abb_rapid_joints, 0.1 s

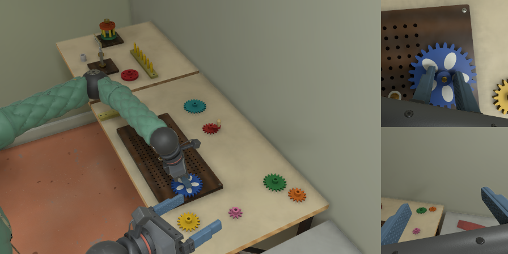R joints 45 60 0 134 -120 65 16, 651 -360 424, 93 37 -7, 37 -90 25, 110. L joints 82 37 -79 113 -112 90 66, 761 56 43, 35 -5 -94, -15 -99 0, 29. Torso joints 533. Base. Camera 475 -867 1121, 23 72 -65, 95 -30 1
T_ROB_R: MoveAbsJ [45.3,60.3,-0.4,133.9,-119.5,65.2,16.3], vmax, fine, tool0;
T_ROB_R: g_MoveTo 110.0;
T_ROB_L: MoveAbsJ [82.4,36.9,-78.5,113.4,-112.2,90.3,65.5], vmax, fine, tool0;
T_ROB_L: g_MoveTo 29.4;
Set_torso [533.2];
Set_base [0.0,0.0,0.0];

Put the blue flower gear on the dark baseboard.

T_ROB_L: g_MoveTo 35.3;
